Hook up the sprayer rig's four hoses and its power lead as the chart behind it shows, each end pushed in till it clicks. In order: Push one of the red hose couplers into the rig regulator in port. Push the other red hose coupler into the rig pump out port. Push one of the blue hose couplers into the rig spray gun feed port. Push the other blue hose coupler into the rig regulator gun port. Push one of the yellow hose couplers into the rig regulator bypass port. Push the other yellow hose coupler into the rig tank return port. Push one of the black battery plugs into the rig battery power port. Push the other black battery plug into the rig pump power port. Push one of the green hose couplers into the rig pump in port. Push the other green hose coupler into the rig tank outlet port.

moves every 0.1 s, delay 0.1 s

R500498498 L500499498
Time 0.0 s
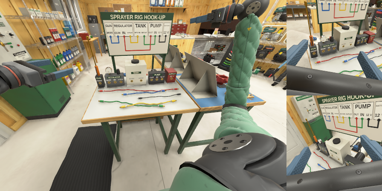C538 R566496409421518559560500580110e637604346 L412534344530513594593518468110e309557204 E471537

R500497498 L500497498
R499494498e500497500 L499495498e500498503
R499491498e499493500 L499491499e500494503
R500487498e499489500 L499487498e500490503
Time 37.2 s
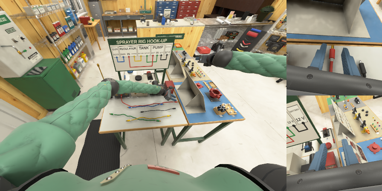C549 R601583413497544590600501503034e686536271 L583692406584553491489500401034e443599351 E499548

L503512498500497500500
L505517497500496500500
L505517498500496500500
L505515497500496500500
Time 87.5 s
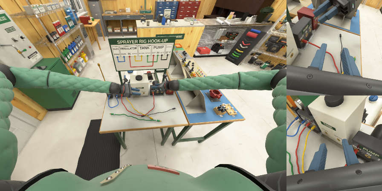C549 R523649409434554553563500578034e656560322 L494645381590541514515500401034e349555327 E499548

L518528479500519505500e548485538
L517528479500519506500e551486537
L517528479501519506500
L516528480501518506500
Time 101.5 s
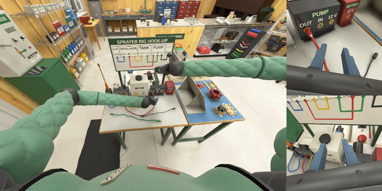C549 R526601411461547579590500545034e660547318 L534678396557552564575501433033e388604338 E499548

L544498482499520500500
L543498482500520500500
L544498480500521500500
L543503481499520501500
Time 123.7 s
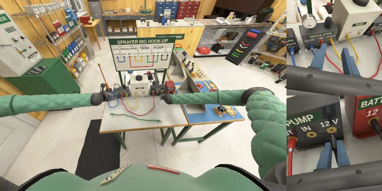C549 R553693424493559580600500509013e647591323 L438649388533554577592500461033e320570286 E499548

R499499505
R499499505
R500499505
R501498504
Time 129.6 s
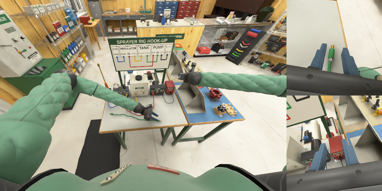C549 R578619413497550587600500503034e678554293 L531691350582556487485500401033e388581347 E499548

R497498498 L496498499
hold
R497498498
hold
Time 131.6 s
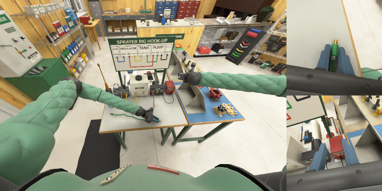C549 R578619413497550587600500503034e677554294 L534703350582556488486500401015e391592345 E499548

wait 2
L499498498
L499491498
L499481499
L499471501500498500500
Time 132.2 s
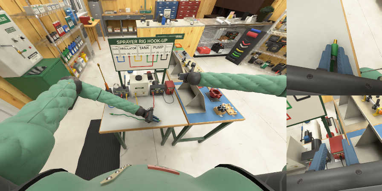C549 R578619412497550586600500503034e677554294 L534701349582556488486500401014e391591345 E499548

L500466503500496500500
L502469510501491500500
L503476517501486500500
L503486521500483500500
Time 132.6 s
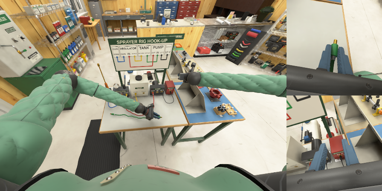C549 R578619412497550587600500503034e677554294 L534688354582557498498500400014e387582347 E499548

L504494523500481500500e496520492
L504498523500481501500e497524491
L503499523500480502500
L502499522500480502500
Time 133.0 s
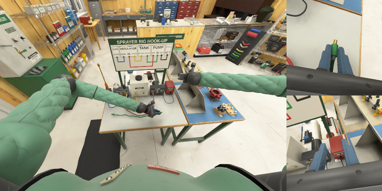C549 R578619412497550587600500503034e677554294 L536687363580558517521500402014e385588344 E499548

L502499522500480502500
L502499522500481502500
L502499522499481501500
L501499521499481501500
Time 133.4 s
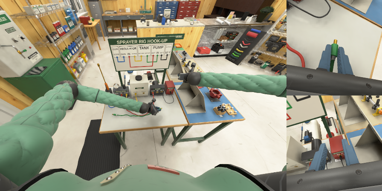C549 R578619412497550587600500503034e677554294 L537687372570560537547500412014e386596341 E499548

L501499521500481501500
L501498522500480501500
L502498521500480501500
L501498521501480500500
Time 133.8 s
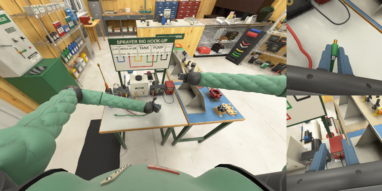C549 R578619412497550586600500503034e677554294 L538687382557562554570499428014e390604339 E499548

L501498521501481500500
L501498521501481499500
L501497521502481499500
L501498520502480499500
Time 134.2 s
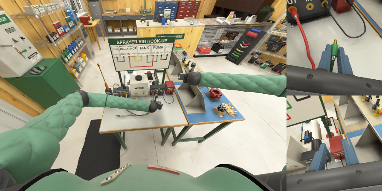C549 R578619412497550587600500503034e677554294 L538687391540561568586499449014e396612338 E499548

L501497521503480500500
L501498520503481500500
L501498520503481500500
L501497519502481499500
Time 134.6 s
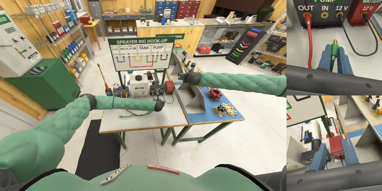C549 R577619412497550586600500503034e677554294 L539687400520559578597500475014e406619337 E499548

L500498519502481500500
L499501523502482500500
L499505527502484500500
L498510528501489500500
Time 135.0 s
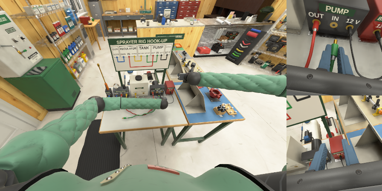C549 R577619412497550587600500503034e677554294 L539688412497556582600500504014e421625336 E499548

L498512526501494500500
L497510522
L498507515
L498503507
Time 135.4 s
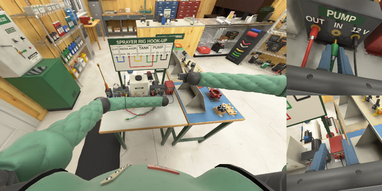C549 R577619412497550586600500503034e676554294 L538692420492556583600500510014e426626336 E499548

hold
hold
hold
hold
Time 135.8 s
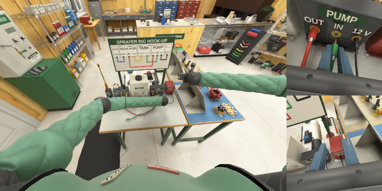C549 R577619412497550587600500503034e677554294 L538693422492556583600500509014e427626336 E499548

L499498503499500500500
L498498507
L498497508
L498498507
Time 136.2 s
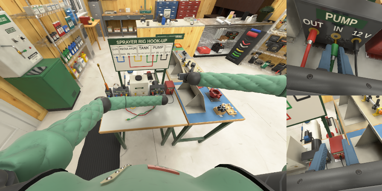C549 R577619412497550587600500503034e676554294 L538693424492557582600500509014e428625336 E499548

L498498507
L498498507
L499498506
L499498507
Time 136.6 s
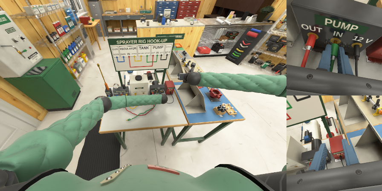C549 R577619412497550587600500503034e677554294 L537693427492557582600500510014e428625337 E499548

L499498509
L499498509
L499498509
L499498510
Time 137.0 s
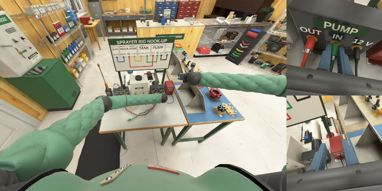C549 R577619413497550587600500503034e677554295 L537693429492558581600501510015e430624338 E499548

L499498510
L499498507
hold
L499498506
L499498503
L499498500
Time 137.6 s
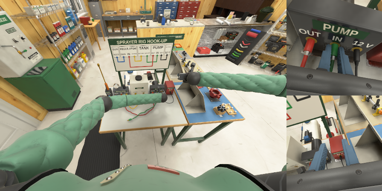C549 R577619413497550587600500503034e676555295 L537693430492557581600501510014e430624338 E499548

L500498499
L500498498
hold
hold
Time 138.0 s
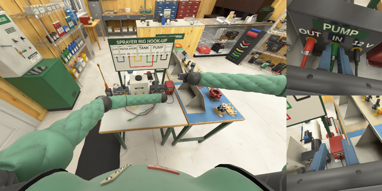C549 R577619412497550586600500503034e676554294 L537693429492557582600500510014e429624337 E499548

L500498498500500500519
L500498499
hold
L499497499
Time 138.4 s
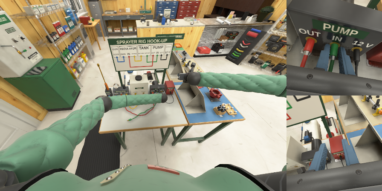C549 R577619412497550587600500503034e677554294 L537693429492557582600501510031e430624337 E499548

L498490495
R498499498 L498481489
R492501496500497500500 L495472483500502499500e489491505
R486505493500493500500 L491467480500503500500e480488506
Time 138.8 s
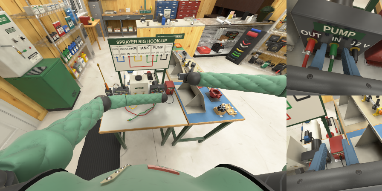C549 R577619412497550587600500503034e676554294 L537690427492557582600500509033e427623337 E499548

R479508490500490500500 L482463478501506500500e468485505
R474512487500487500500 L474462476501509500500
R468514486500484500500 L464465478501512500500
R464517483501482500500 L459468479501515500500
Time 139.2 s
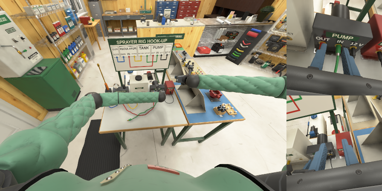C549 R569623409486550585599500516034e676556294 L531676419499556583600500501033e412617339 E499548

R463517482501482500500 L456472480501516500500
R463518481501481500500 L456472481501516500500
R462518481501480501500 L455473481501516500500
R463518480501480501500e490506515 L455473480501516500500
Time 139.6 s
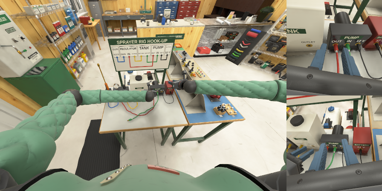C549 R555631402464549579591499541034e676559296 L514664410517555582598500480033e385607335 E499548

R463518480501480501500e489506517 L454473479500517500500
R463517481501481500500e489506518 L455473480500517499500
R462518480500481500500 L454472480501516499500
R462518480500481501500 L454472479501516499500
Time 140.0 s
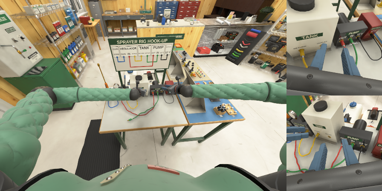C549 R538640394441548565574499568034e671562303 L494651401538554575589500455033e353589322 E499548

R465518480500481501500 L456474479501516500500
R464519479500480500500 L455473479501517500500
R464517479500480499500 L458475480500516499500
R464519479499481499500 L461477482500514499500
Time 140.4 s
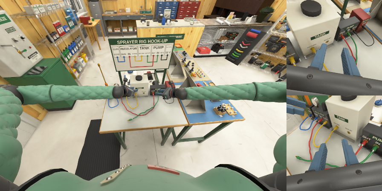C549 R526647387427548549556500583034e668564309 L479642394552553567579501439033e338577312 E499548

R465519479499481499500 L468481485500511499500
R466518479499481498500 L476486488500509499500
R467518479499481497500 L487491493
R467519479499481497500
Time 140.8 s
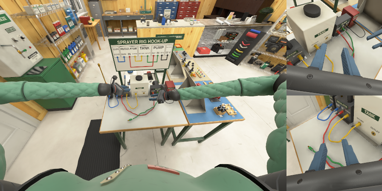C549 R511655378417549527531500595034e657563322 L466635388563552558568500427033e327562300 E499548

R467519479500480497500 L500499499
R469519479500481497500
R469518479500481497500
R469518478500481497500e451498534
